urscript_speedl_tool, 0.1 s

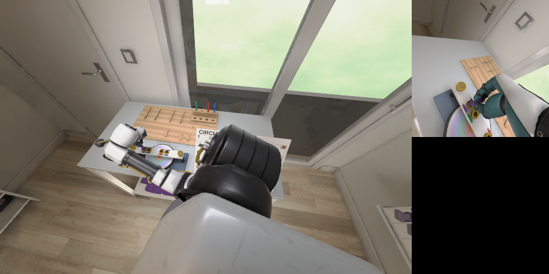R -343 592 398, 0 100 0, -35 0 94, 2, tips 15 39 124, 24 53 125, 6 57 125, -10 43 56, -22 42 51. Base. Head -67 53. Camera 1549, 0 80 60, 100 0 0

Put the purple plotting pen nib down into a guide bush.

speedl(in_tool([0.000, 0.003, 0.006, 0.00, 0.00, 0.00]), a=5)
rq_move(255)
set_thumb([0.000, 0.000, 0.000])
set_index([0.000, 0.000, 0.000])
set_middle([0.000, 0.000, 0.000])
set_ring([0.000, 0.000, 0.000])
set_little([0.000, 0.000, 0.000])
set_base([0.000, 0.000, 0.00])
set_head([0.00, 0.00])
